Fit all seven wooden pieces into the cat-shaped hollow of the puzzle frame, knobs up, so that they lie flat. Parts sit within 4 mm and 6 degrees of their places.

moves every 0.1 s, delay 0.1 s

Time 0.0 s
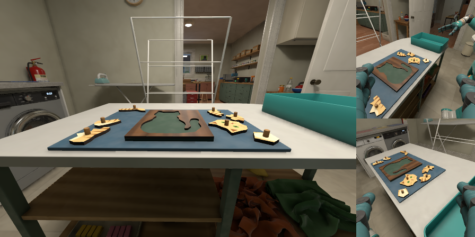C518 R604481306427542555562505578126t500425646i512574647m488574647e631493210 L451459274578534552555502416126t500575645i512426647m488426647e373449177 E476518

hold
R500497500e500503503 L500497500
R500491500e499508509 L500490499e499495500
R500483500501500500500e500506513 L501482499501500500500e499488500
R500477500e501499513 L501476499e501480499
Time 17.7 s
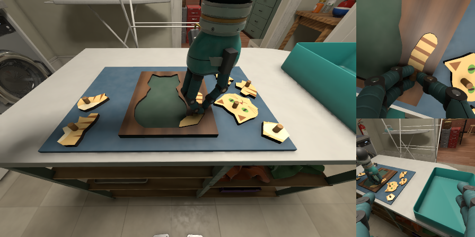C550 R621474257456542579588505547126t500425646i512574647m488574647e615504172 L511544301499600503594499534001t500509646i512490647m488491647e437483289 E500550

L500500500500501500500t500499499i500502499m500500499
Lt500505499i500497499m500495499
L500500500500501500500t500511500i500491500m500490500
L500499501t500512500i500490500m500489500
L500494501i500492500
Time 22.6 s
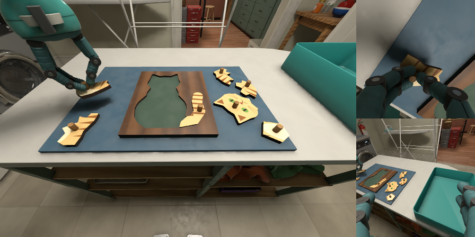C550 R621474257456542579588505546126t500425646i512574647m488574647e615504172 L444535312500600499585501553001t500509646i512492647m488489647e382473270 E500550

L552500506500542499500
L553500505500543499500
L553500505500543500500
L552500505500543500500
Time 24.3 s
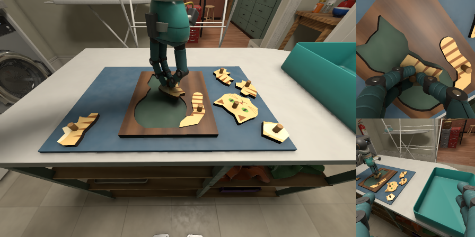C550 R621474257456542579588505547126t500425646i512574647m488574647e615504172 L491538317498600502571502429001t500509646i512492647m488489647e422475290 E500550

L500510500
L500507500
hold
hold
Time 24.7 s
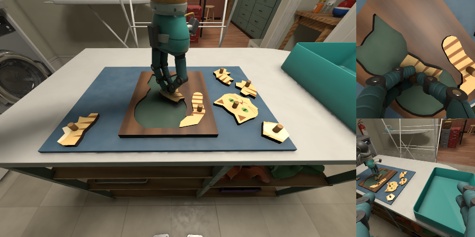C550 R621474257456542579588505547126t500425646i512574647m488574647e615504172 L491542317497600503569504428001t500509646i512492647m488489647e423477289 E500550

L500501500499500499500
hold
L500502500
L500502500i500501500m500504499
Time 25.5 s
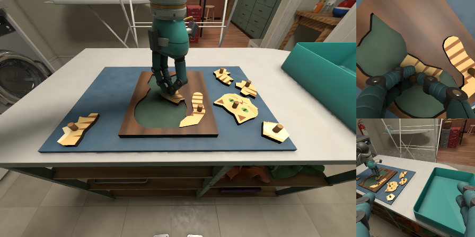C550 R621474257456542579588505547126t500425646i512574647m488574647e615504172 L492543317498600502569503428001t500509646i512491647m488489647e423478289 E500550

hold
hold
hold
L500501500t500499500m500502500
L500501501t500499500i500500501m500501500
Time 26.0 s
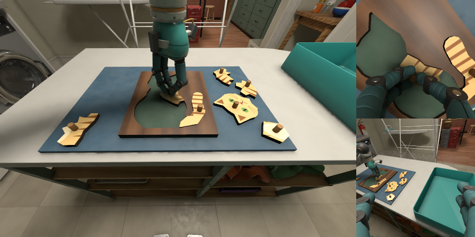C550 R621474257456542579588505547126t500425646i512574647m488574647e615504172 L492544317498600502569503428002t500509646i512491647m488489647e423478289 E500550

Lt500502500i500498500m500499500
Lt500503500i500497500m500497500
L500495500t500504500i500495500m500496500
L499488500t500508500i500491500m500491500
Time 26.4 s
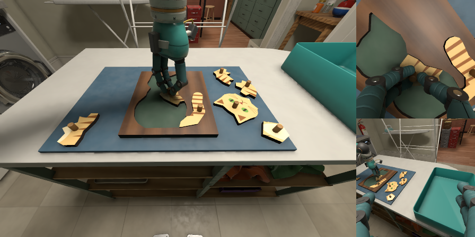C550 R621474257456542579588505547126t500425646i512574647m488574647e615504172 L492544317498600502569503428005t500511646i512490647m488488647e423478289 E500550

L498483499t500510500i500489500m500491500
L495483497i500492499m500494499
L487488493
L476494487499499500500m500499500
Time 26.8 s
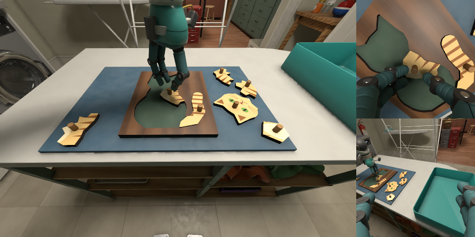C550 R621474257456542579588505547126t500425646i512574647m488574647e615504172 L490538316498600502569503428024t500521646i512480647m488479647e421475290 E500550

L465498481
L456499477
L452500474499500499500
L452500473499499499500
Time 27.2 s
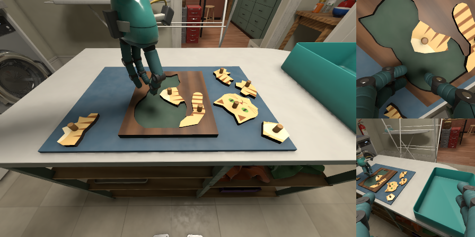C550 R621474257456542579588505547126t500425646i512574647m488574647e615504172 L476536309498600502570502428027t500522646i512479646m488478647e405473285 E500550

L452500473
L453500474499499500500
L454500475
L459501477
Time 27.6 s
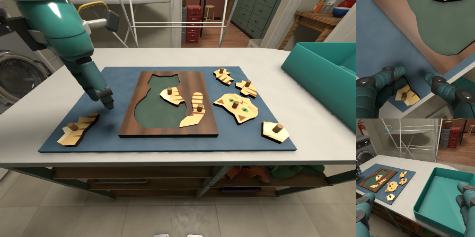C550 R621474257456541579588505547126t500425646i512574647m488574647e615504172 L455536297499600501571501429027t500522646i512478646m488478647e384470272 E500550

L469504482499500500500
L479507489
L489508495
L496507498
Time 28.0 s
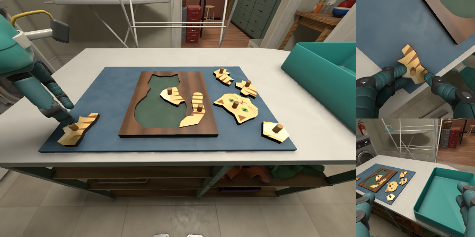C550 R621474257456542579588505547126t500425646i512574647m488574647e615504172 L440538289500600500571500429027t500522646i512478646m488478647e372467260 E500550

hold
L500501500
hold
hold
L500506500501499500500t500494500i500504501m500505500
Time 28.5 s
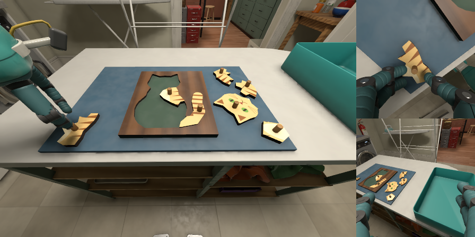C550 R621474257456542579588505547126t500425646i512574647m488574647e615504172 L439540288500600500571500429027t500522646i512478646m488478647e372467260 E500550

L500512499502500501500
L499514499t500494500i500505500m500506500
L500512499501500500500t500494500i500506500m500506500
L500509500t500494500i500506500m500506500
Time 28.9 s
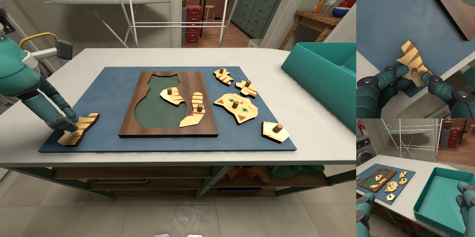C550 R621474257456542579588505547126t500425646i512574647m488574647e615504172 L439543288499600502571502429018t500517646i512481647m488482647e372470259 E500550

L500505500t500494500i500506500m500506500
L500502500t500494500i500506500m500506500
Lt500494500i500506500m500506500
Lt500499499i500506499m500506499
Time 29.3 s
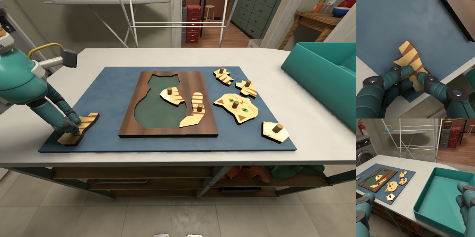C550 R621474257456542579588505547126t500425646i512574647m488574647e615504172 L439546288499600502571502430004t500510646i512489647m488489647e372471259 E500550

Lt500496498i500503498m500503498
Li500503498m500503498
Lt500495498
L500499500
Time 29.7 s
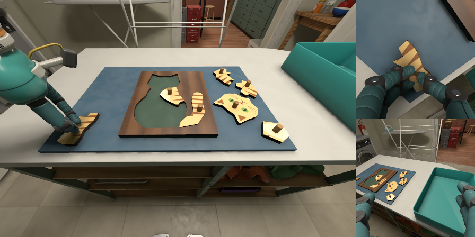C550 R621474257456542579588505547126t500425646i512574647m488574647e615504172 L439546288499600502571502430001t500509646i512490647m488491647e372471259 E500550

L500493500
L500486500
L501480501500497500500
L503476503500493500500
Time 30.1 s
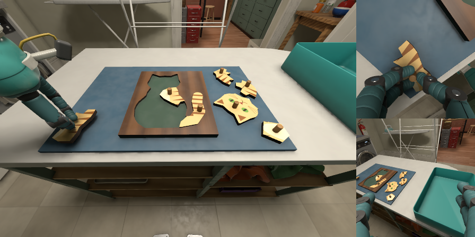C550 R621474257456542579588505547126t500425646i512574647m488574647e615504172 L439542288499600502571502430001t500509646i512490647m488491647e372469259 E500550

L507479506500485500500
L511487508500476501500e510497513
L516493511500466501500
L519498514500459500500
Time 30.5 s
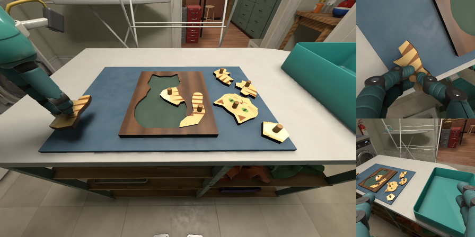C550 R621474257456542579588505547126t500425646i512574647m488574647e615504172 L443535291498600502588503453001t500509646i512490647m488491647e374466262 E500550

L520501514500457500500
L520500514500456501500
L520500514501456501500
L520500515501456501500
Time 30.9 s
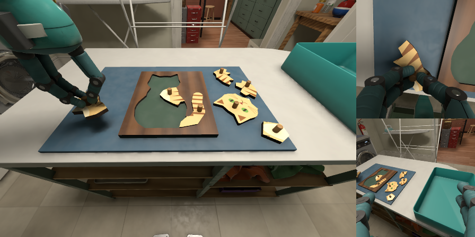C550 R621474257456542579588505546126t500425646i512574647m488574647e615504172 L452534297497600500598503517001t500509646i512490647m488491647e382471270 E500550

L519500515501455500500
L519500514501455500500
L519501514501456500500
L520501514501456500500
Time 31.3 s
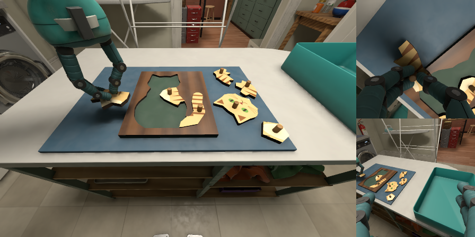C550 R621474257456542579588505546126t500425646i512574647m488574647e615504172 L459534303498600499572502569001t500509646i512490647m488491647e390476276 E500550

L520500514500456501500
L519500514500456501500
L519500515501456500500
L519500514501457500500e519504508
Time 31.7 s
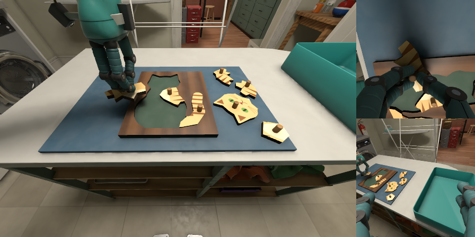C550 R621474257456542579588505546126t500425646i512574647m488574647e615504172 L469535310499600498505502600001t500509646i512490647m488491647e400480280 E500550

L517500513501460500500
L515501511501466500500
L510504507500476500500
L506507504500485500500
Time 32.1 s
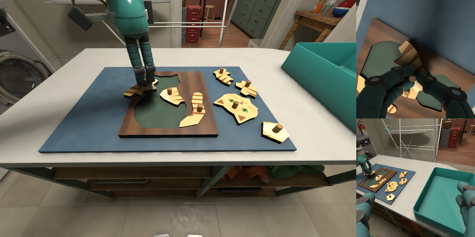C550 R621474257456542579588505546126t500425646i512574647m488574647e615504172 L476535315500600498455502589001t500509646i512490647m488491647e408482283 E500550

L503507502
L501506500
L499504500500500500500
hold
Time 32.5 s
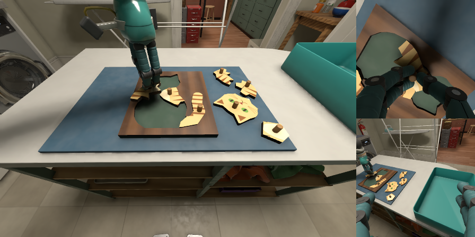C550 R621474257456542579588505547126t500425646i512574647m488574647e615504172 L477538316501600498443502582001t500509646i512490647m488491647e410484283 E500550

L500500500
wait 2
L501501499501500500500
L503503498502500499500
L502507499
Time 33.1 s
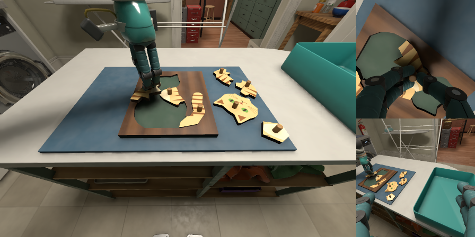C550 R621474257456542579588505547126t500425646i512574647m488574647e615504172 L477538316501600498443502582001t500509646i512490647m488491647e410485283 E500550

L500508500
L500505500
hold
hold
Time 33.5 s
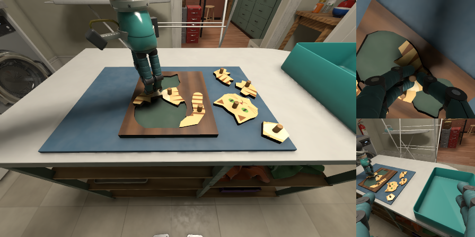C550 R621474257456542579588505547126t500425646i512574647m488574647e615504172 L478541315502600500443501582001t500509646i512490647m488491647e409486283 E500550

L500501500500499501500
L500502500
L500502500500499501500
L500503500
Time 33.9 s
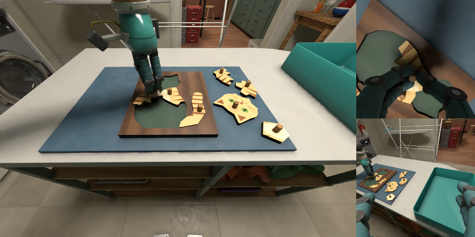C550 R621474257456542579588505547126t500425646i512574647m488574647e615504172 L478541316501600500442500582001t500509646i512490647m488491647e410486283 E500550

L500504500
L500505500
L500505500
L500504500
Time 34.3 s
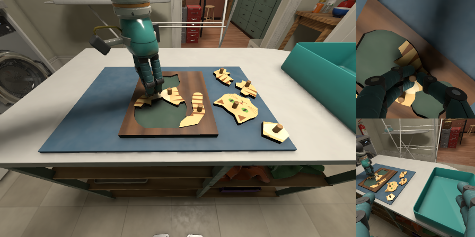C550 R621474257456542579588505547126t500425646i512574647m488574647e615504172 L478543316500600500442500581001t500509646i512490647m488491647e410487283 E500550

hold
L500501500
hold
hold
Rt500504500i500496500m500496500 L501500500500501500500
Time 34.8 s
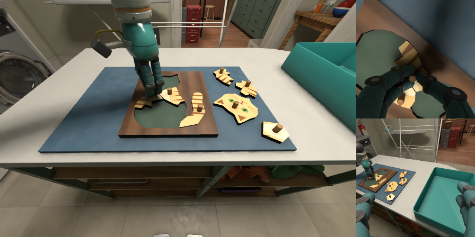C550 R621474257456542579588505547126t500425646i512574647m488574647e615504172 L478544316500600500442500581001t500509646i512490647m488491647e410487282 E500550

Rt500512500i500488500m500488500 L501501500t500500499i500499499m500499499
Ri500489500m500489500 L500501500t500508500i500493500m500493500
R499500501t500510499i500490499m500490499 L499499500t500513500i500489500m500489500
R495502503499499499500t500507499i500490499m500490499 L500492500i500490500m500489500
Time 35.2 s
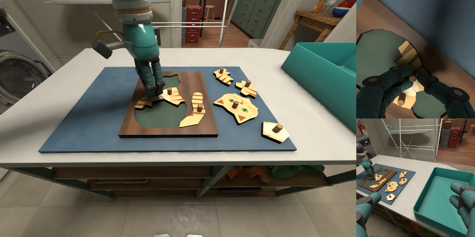C550 R621474257456542579588505546108t500436646i512562647m488562647e615504172 L478544316500600500443500582009t500513646i512487647m488487647e410488282 E500550

R490504507498498497500t500506500i500489500m500489500 L500484500i500494500m500493500
R482507513497495495500t500506500i500488500m500488500 L499475500501501500500m500497500
R474511520496493492500t500507500i500488500m500488500 L496467501502502500500
R472516532494490489500t500508500i500488500m500488500 L486462504504507500500
